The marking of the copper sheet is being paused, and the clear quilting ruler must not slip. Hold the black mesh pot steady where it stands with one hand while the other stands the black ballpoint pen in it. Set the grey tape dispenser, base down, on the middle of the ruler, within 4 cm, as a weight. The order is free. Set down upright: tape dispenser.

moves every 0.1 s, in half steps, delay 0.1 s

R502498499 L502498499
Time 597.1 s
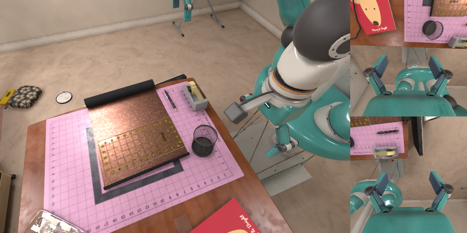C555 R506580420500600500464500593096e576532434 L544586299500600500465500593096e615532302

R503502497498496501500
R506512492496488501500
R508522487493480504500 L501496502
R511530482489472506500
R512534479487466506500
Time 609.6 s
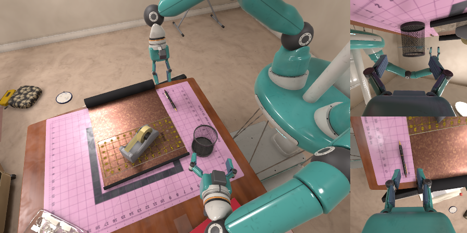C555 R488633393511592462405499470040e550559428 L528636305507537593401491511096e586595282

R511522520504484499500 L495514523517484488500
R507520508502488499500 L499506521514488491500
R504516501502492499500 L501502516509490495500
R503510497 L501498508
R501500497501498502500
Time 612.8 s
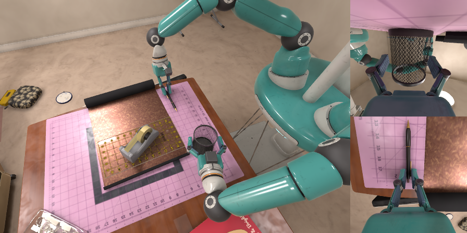C555 R491654395516593466409500458012e545568428 L526643326499524597400500499086e586589284

hold
hold
hold
R501480497
R504460494
R507434489502496506500
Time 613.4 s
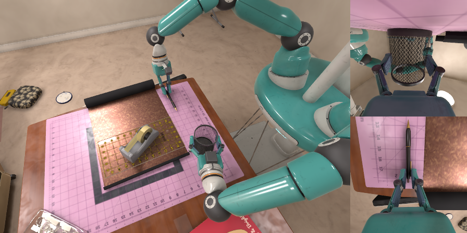C555 R491650394516593466409500458012e546566428 L526643326499524597400500499078e586589284

R508414487504492511500
R508410487508486518500
R508420487510480524500
R508430485511476526500
R509434482511476528500
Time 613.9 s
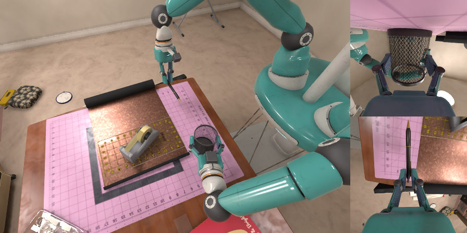C555 R493631391504596473416489447012e554552426 L526643326499524597400500499078e586589284

R512436477511476528500
R515438474511476528500
R517442469511476528500
R518444465511476528500
R520450458511476528500
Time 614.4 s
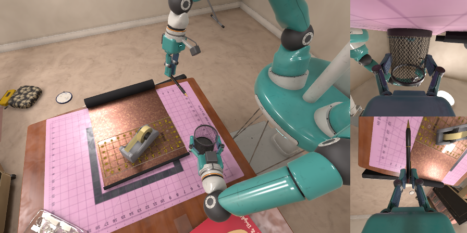C555 R496615384484597482435476428012e567538425 L526643326499524597400500499078e586589284

R523456455511478528500
R526460452511478528500
R528464449511476528500
R529470447511476528500
R528476445511476528500
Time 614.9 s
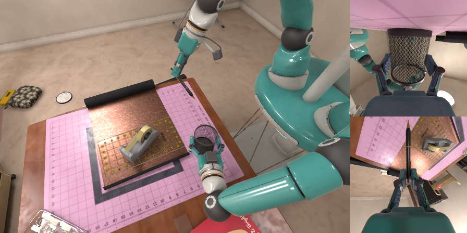C555 R503604370461591487461471413012e578530422 L526643326499524597400500499078e586589284

R530480442511476528500
R530482442509476529500
R530484444509476529500
R532486441511476528500
R532486441511476528500
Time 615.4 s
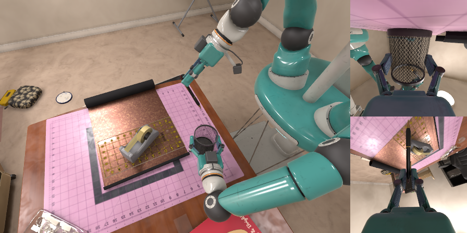C555 R511600355441580485489474404012e584526417 L526643326499524597400500499078e586589284

R532486441511476528500
R530488442511476528500
R531490440512476530500
R532492441512476530500
R532496441511478528500
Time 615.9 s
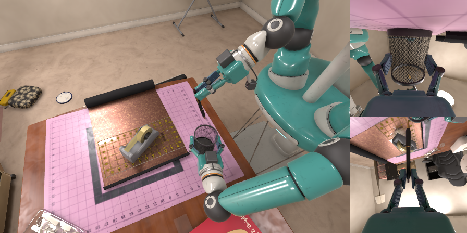C555 R520597337425562477519487403012e588525407 L526643326499524597400500499078e586589284

R528500449508480525500
R524506457507482521500
R517506467507486517500
R512504477506490513500
R508500487
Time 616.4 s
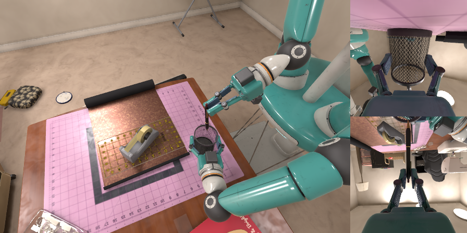C555 R525599326419549469535499406012e589527399 L526643326499524597400500499078e586589284

hold
hold
hold
hold
R501514502
R501534504
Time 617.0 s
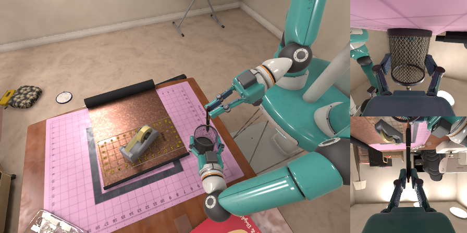C555 R526599325418549469535500406012e589527398 L526643326499524597400500499078e586589284

R501556502
R503570501
R503576501
R503572501
R502560499
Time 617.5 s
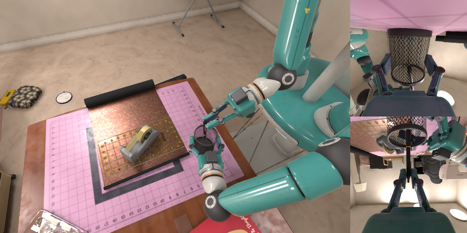C555 R526617325418549469535500406012e583532390 L526643326499524597400500498078e586589284

R502546499
R503532501
R501520502500500500520
hold
R500500500
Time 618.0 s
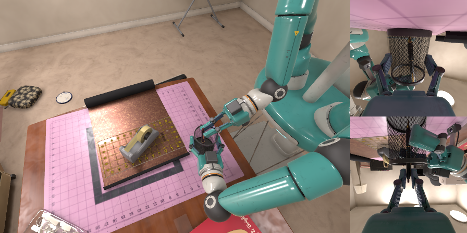C555 R526628326419549469535500406012e578539383 L526643326499524597400500499078e586589284

hold
hold
hold
hold
hold
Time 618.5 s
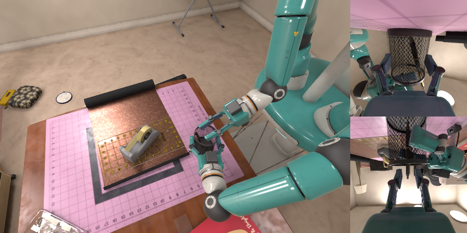C555 R526628325418549469535500406032e578539383 L526643326499524597400500499078e586589284

R512488505
R524476509
R540456514
R552442519 L501498502500500500517
R557428521
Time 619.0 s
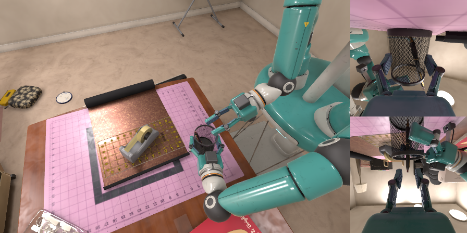C555 R534620328418549469535500406032e585532388 L526643326499524597400500499078e586589284

R554422523
R543426517
R533434512 L501496497
R524448509 L502492487
R514462506 L502484472
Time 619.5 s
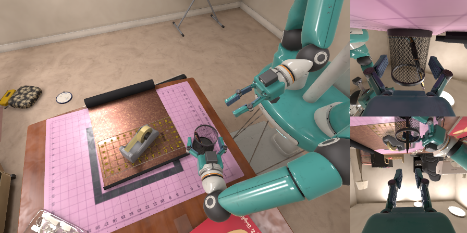C555 R544603332419549469535500406032e596524400 L526643326499524597400500499095e585589284

R507478502 L501472451
L502462434
L502456434
L503454444
L502460460
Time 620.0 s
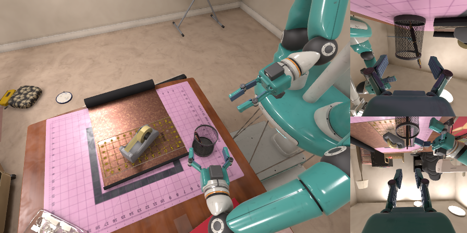C555 R545599333419549469535500406032e598522404 L527635311498524597400500498095e588590280

L502472472
L500484487
hold
hold
L503498501
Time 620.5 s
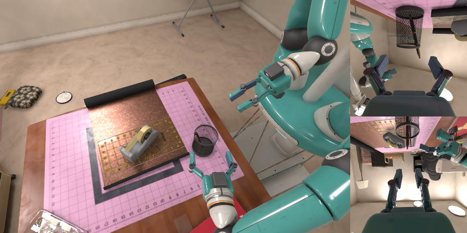C555 R545599333418549469535500406032e598522404 L527630306499524597400500498095e589591279

hold
hold
hold
hold
hold
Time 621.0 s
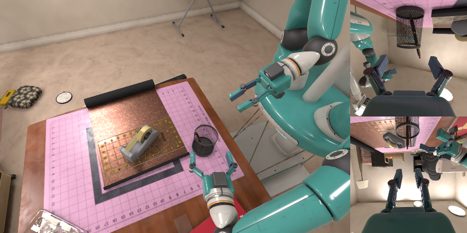C555 R545599333418549469535500406032e598522404 L527630306499524597400500499095e589591279

hold
hold
hold
hold
hold
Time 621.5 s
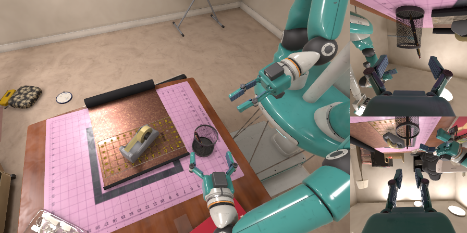C555 R545599333418549469535500406032e598522404 L527630306499524597400500499095e589591279

done
